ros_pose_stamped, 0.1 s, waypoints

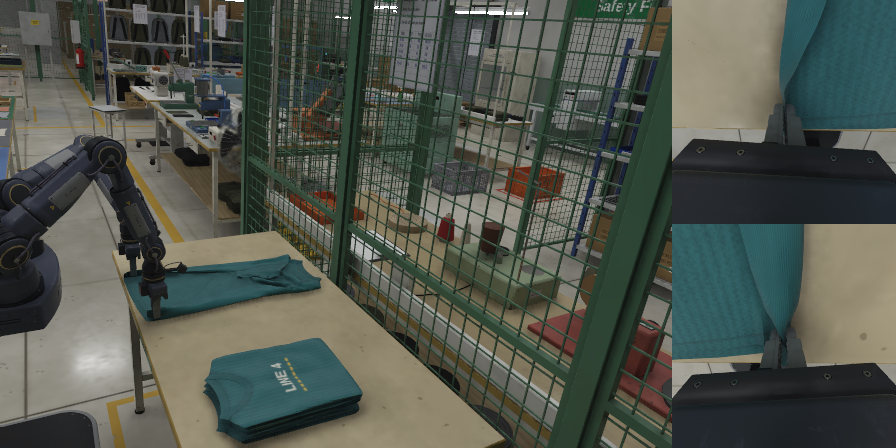R 434 -133 24, 0 0 -100, 12 -99 0, 7. L 411 184 25, 0 0 -100, -5 -100 0, 2. Base. Camera 208 -1621 904, 47 81 -35, 88 -47 8
right_pose: {position: {x: 0.4335, y: -0.1330, z: 0.0235}, orientation: {x: 0.998, y: 0.058, z: 0.000, w: 0.001}}
right_gripper: {position: 0.0065}
left_pose: {position: {x: 0.4108, y: 0.1842, z: 0.0247}, orientation: {x: 1.000, y: -0.024, z: -0.001, w: 0.001}}
left_gripper: {position: 0.0024}
base: {forward: 0.0000, left: 0.0000, turn_left: 0.000}

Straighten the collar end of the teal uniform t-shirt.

right_pose: {position: {x: 0.4300, y: -0.1311, z: 0.0255}, orientation: {x: 0.999, y: 0.052, z: -0.001, w: 0.001}}
right_gripper: {position: 0.0052}
left_pose: {position: {x: 0.4081, y: 0.1686, z: 0.0447}, orientation: {x: 1.000, y: -0.023, z: -0.005, w: 0.000}}
left_gripper: {position: 0.0004}
base: {forward: -0.0006, left: 0.0000, turn_left: 0.000}
